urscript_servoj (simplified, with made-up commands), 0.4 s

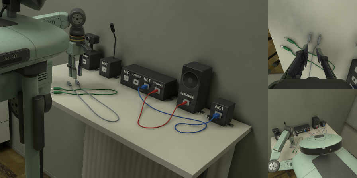R joints -80 108 58 121 59 104 51, 562 80 70, 3 0 -100, 98 -20 3, 26. Torso joints 614. Base. Camera -524 -810 592, 81 44 -38, 52 -85 11
servoj([-1.3918, 1.8802, 1.0197, 2.1110, 1.0285, 1.8228, 0.8950])
rq_move(199)
set_torso([0.614])
set_base([0.000, 0.000, 0.0000])

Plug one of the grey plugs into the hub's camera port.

servoj([-1.4616, 1.8918, 1.0779, 2.1304, 1.0279, 1.7857, 0.9498])
set_base([0.000, 0.000, 0.0001])
